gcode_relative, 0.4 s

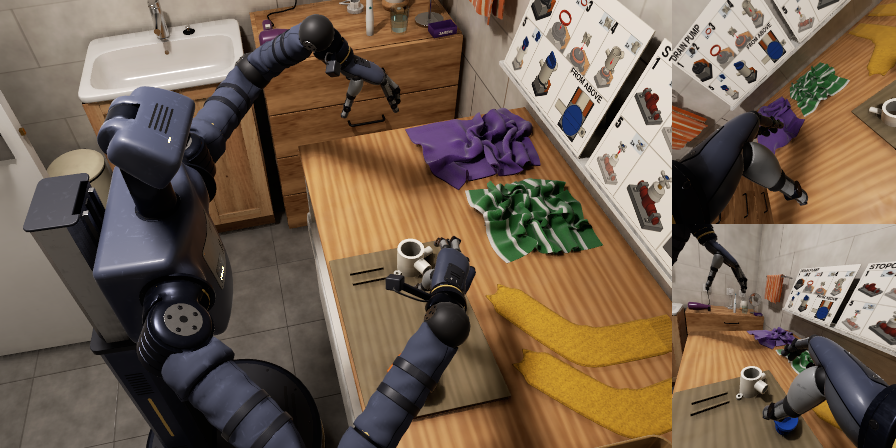R 536 -91 183, -12 63 -77, 62 65 43, 83, tips 15 -2 125, 24 95 126, 7 96 126, -10 40 66, -21 39 60. L 490 300 289, 0 0 -100, -100 0 0, 96, tips 15 12 123, 21 -106 124, 4 -106 125, -13 -107 122, -28 -104 102. Camera 307 -770 1050, 5 69 -72, 99 -14 -6

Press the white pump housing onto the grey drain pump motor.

T1 G91 G1 X-7.2 Y77.6 Z3.6 A-8.8 B-2.5 C10.6 S82.8
